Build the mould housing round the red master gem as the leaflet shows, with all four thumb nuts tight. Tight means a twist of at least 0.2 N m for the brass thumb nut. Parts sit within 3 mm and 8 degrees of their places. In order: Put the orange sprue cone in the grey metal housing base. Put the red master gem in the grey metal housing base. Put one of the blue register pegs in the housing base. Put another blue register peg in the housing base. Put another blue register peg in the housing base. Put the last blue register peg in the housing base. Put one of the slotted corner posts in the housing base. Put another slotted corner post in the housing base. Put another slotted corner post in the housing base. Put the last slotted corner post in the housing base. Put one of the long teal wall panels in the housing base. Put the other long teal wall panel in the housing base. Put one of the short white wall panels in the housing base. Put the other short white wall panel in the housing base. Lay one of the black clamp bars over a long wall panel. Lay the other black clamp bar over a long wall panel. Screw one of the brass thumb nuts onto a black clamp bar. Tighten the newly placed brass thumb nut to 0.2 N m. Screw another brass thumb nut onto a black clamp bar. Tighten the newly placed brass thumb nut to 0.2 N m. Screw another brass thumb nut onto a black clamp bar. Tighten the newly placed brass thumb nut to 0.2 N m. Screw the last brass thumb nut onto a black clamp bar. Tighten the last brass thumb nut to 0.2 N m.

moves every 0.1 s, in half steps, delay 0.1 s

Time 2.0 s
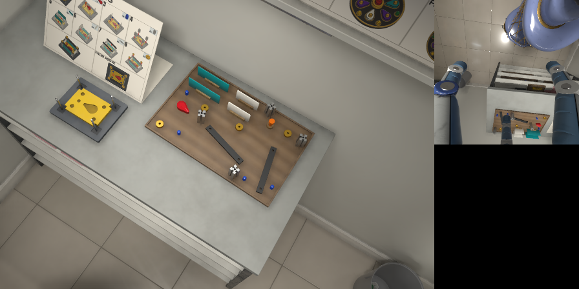C565 R497722247499600500442500581142t500418647i571541647m429541647e422666217

hold
R500494500
R500480500e500482500
R500464500e500464500
R500454500e500456500
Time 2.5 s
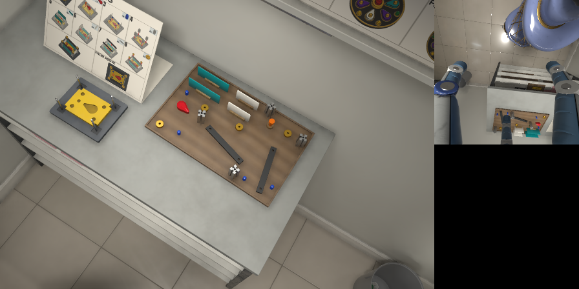C565 R497718247500600500442500582142t500418647i571541647m429541647e422665217

R500454500e500458500
R500460500e500460500
R500474500e500464500
hold
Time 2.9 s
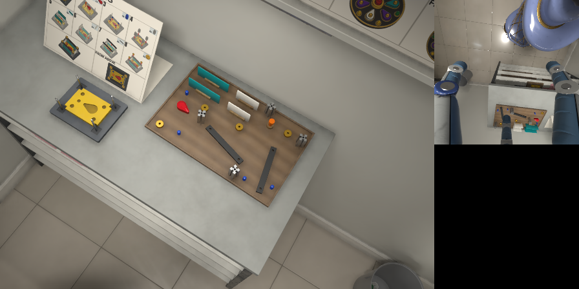C565 R497709247500600500442500582142t500418647i571541647m429541647e422655217

hold
hold
hold
hold
B501500501
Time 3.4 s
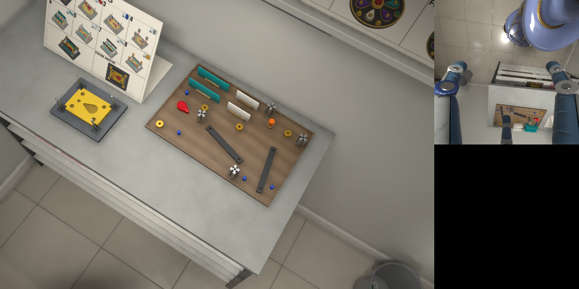C565 R497709247499600500442500582142t500418647i571541647m429541647e422653217

B505500504
B511500508
B517501513
B523501519
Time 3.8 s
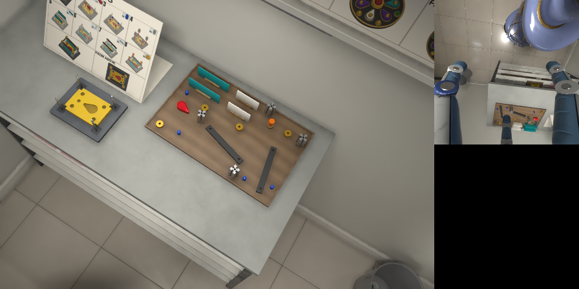C565 R499708250500600500441500580142t500418647i571541647m429541647e424653218

B528502523
B533502527
B538502530
B542502533
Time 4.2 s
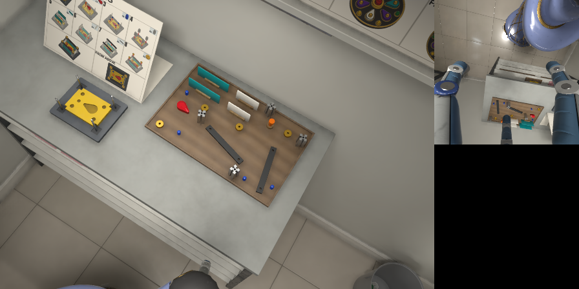C565 R506708265500600500435500576142t500418647i571541647m429541647e433653227

B544503535
R500500500 B545503536
B546503536
B546503536
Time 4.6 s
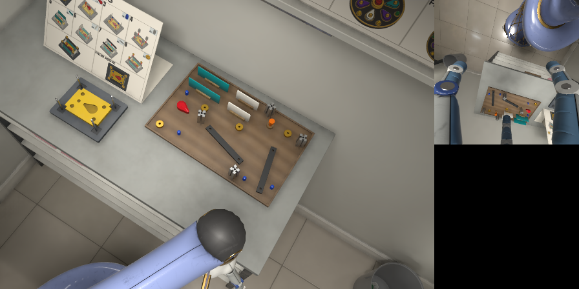C565 R515709287500600500427500568142t500418647i571541647m429541647e446653241

B545503536
B543503534
B540502532
B536502529
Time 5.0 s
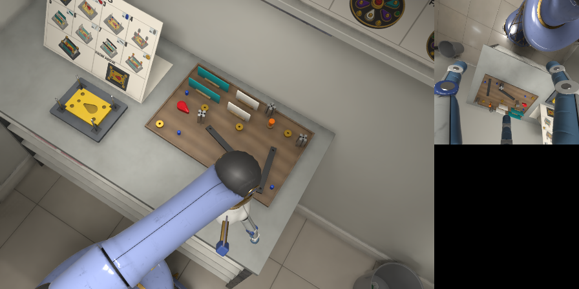C565 R521709310500600500420500560142t500418647i571541647m429541647e458653257

B532502525
B527501521
B521501517
B515501512
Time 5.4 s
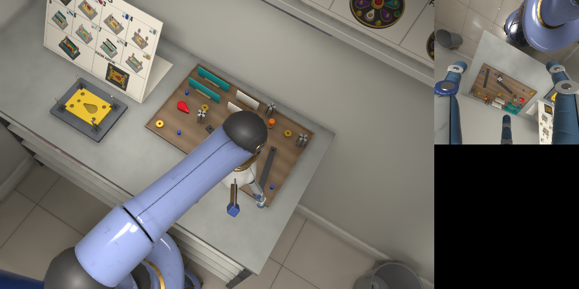C565 R524709326500600499416500554142t500418647i571541647m429541647e465653269

B509500507
hold
hold
hold
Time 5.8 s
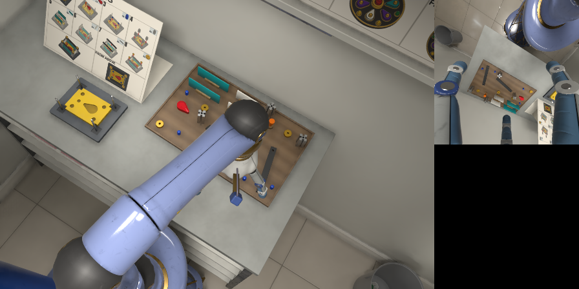C565 R525709330500600499415500552142t500418647i571541647m429541647e467653273

hold
hold
hold
R506510511500502500500t500502500i499499500m501499500
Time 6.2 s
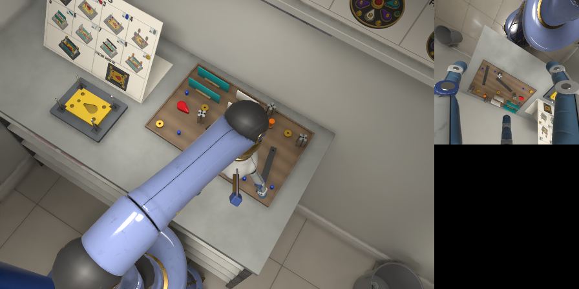C565 R524709330500600499415500552142t500418647i571541647m429541647e467653273

R513522524500504500500t500507500i494497500m506497500
R519530535500506500500t500512500i490494500m510494500
R522536540500508500500t500511500i490495500m510495500
R524538542502510500500t500509499i491495499m509495499
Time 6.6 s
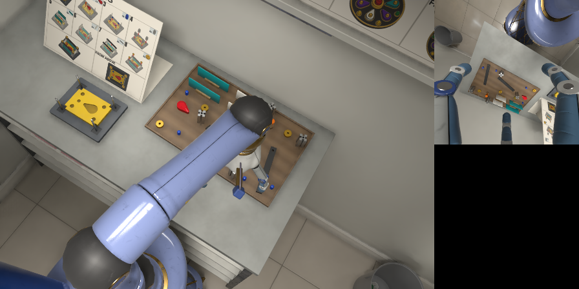C565 R528714335499600499417500556128t500428647i563536647m437536647e470653277

R524538544502510498500t500506500i491495500m509495500
R524538544502512498500t500505500i491494500m509494500
R522538544502512498500t500505500i490494500m510494500
R524538544502512498500t500506500i490494500m510494500
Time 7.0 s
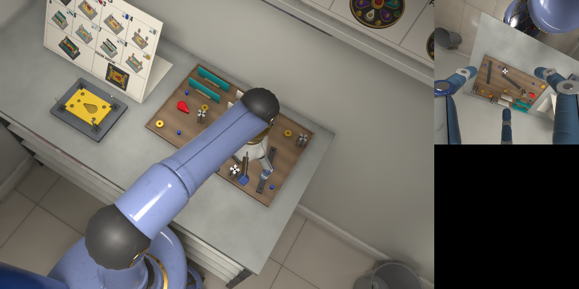C565 R533722345500600500422500563106t500436647i552530647m448530647e477653285

R524538542502514500500t500508500i490494500m510494500
R522540542502514500500t500508500i490494500m510494500
R524538542502514498500t500509500i490494500m510494500
R524538544500516498500t500508500i489494500m511494500
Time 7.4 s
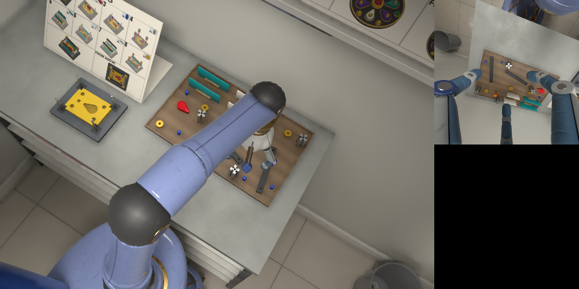C565 R539731354500600500429500570081t500446647i540523647m460523647e484655294

R522538544502516498500t500508500i489494500m511494500
R522538544502514498500t500511500i489494500m511494500
R524538542502516498500t500512500i489494500m511494500
R524538542502516498500t500512500i494496500m506496500
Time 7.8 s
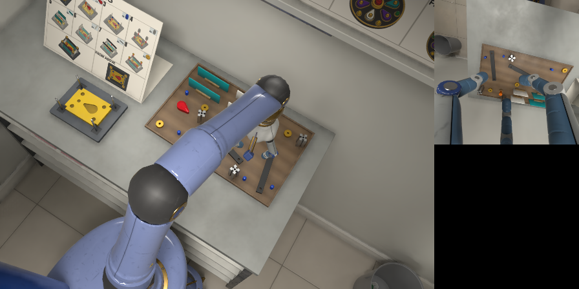C565 R544740364500600500438500578054t500457647i527516647m473516647e490659304

R524538542502516500500t500512500i495497500m505497500
R524538542502516500500t500512500i496498500m504498500
R524538544502516498500t500503499i495497498m505497498
R524538544502516498500t500512495i482490491m518490491
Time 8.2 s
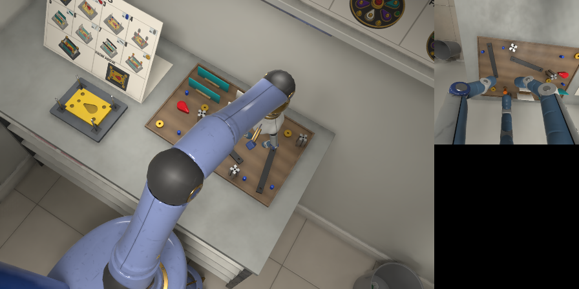C565 R550748374500600501448500585034t500473647i520512647m480512647e496664313

R522538542502516498500t500505500i499500500m501500500
R524538542502516498500t500507498i494496497m506496497
R524538542502514498500t500513495i487492492m513492492
R524540544502514498500t500499502i506503503m494503503
